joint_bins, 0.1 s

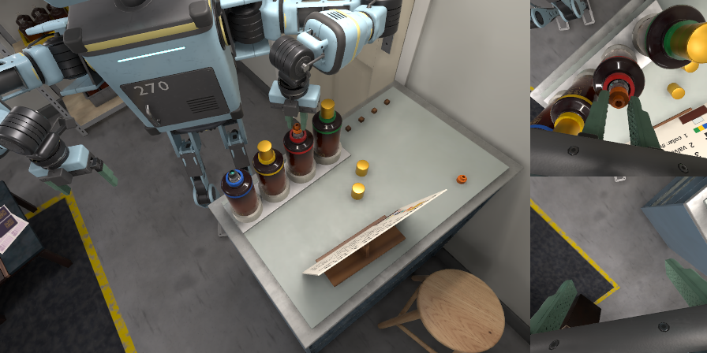R joints 124 47 -99 118 -72 90 -110, 379 -197 286, 0 0 -100, 0 100 0, 110. L joints 97 79 -71 138 101 -101 36, 284 327 250, 0 0 -100, 41 91 0, 24. Torso joints 506. Base. Camera 832 263 910, -53 -5 -85, 13 98 -14

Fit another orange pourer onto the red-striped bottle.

128 128 128 128 128 128 128 255 128 128 128 128 128 128 128 64 128 128 128 128
